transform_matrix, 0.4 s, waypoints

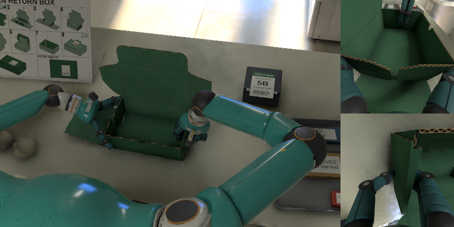R 535 -121 30, 20 27 -94, -5 96 27, 6, tips 0 -12 145, 12 10 146, -12 11 146. L 540 99 41, 5 -91 -42, -100 -6 0, 126, tips 0 98 129, 12 -101 129, -12 -98 132. Base. Camera -245 -333 1061, 63 21 -75, 25 -97 -6
right matrix: -0.980 -0.048 0.195 0.535 0.008 0.962 0.273 -0.121 -0.201 0.269 -0.942 0.030; gripper: 0.006; thumb: 0.000 -0.012 0.145; index: 0.012 0.010 0.146; middle: -0.012 0.011 0.146
left matrix: 0.020 -0.998 0.053 0.540 -0.419 -0.057 -0.906 0.099 0.908 -0.004 -0.419 0.041; gripper: 0.126; thumb: 0.000 0.098 0.129; index: 0.012 -0.101 0.129; middle: -0.012 -0.098 0.132
base: 0.000 0.000 0.000

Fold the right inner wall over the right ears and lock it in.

right matrix: -0.980 -0.054 0.192 0.536 -0.023 0.987 0.157 -0.117 -0.198 0.149 -0.969 0.029; gripper: 0.000; thumb: 0.000 -0.002 0.141; index: 0.012 0.007 0.145; middle: -0.012 0.010 0.146
left matrix: 0.023 -0.999 0.034 0.537 -0.420 -0.040 -0.907 0.097 0.907 0.006 -0.421 0.039; thumb: 0.000 0.097 0.130; index: 0.012 -0.097 0.132; middle: -0.012 -0.097 0.132
